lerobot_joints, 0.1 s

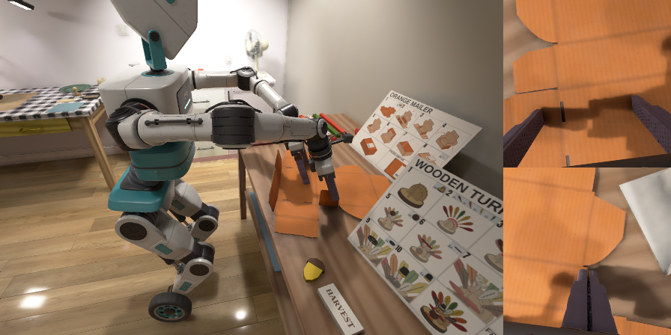R joints 105 28 -120 79 -94 59 -116, 643 -210 52, 39 -7 -92, -20 -98 0, 2. L joints 91 8 -103 73 -103 65 -121, 593 -15 18, 35 -8 -93, -21 -98 0, 128. Torso joints 276. Base. Camera 344 -825 585, 2 83 -56, 100 -3 0
{"right_j1.pos": 104.8, "right_j2.pos": 28.4, "right_j3.pos": -120.4, "right_j4.pos": 78.6, "right_j5.pos": -93.7, "right_j6.pos": 58.7, "right_j7.pos": -115.6, "right_grip.pos": 1, "left_j1.pos": 91.0, "left_j2.pos": 7.6, "left_j3.pos": -103.4, "left_j4.pos": 73.1, "left_j5.pos": -103.5, "left_j6.pos": 65.4, "left_j7.pos": -121.3, "left_grip.pos": 100, "t1.pos": 276.1, "forward.pos": 0.0, "left.pos": 0.0, "turn_left.pos": 0.0}

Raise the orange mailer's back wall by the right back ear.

{"right_j1.pos": 109.1, "right_j2.pos": 30.8, "right_j3.pos": -123.1, "right_j4.pos": 89.0, "right_j5.pos": -99.1, "right_j6.pos": 57.6, "right_j7.pos": -107.3, "right_grip.pos": 2, "left_j1.pos": 89.2, "left_j2.pos": 6.9, "left_j3.pos": -104.4, "left_j4.pos": 71.4, "left_j5.pos": -103.8, "left_j6.pos": 64.5, "left_j7.pos": -121.4, "left_grip.pos": 100, "t1.pos": 276.0, "forward.pos": -0.1, "left.pos": 0.0, "turn_left.pos": 0.0}
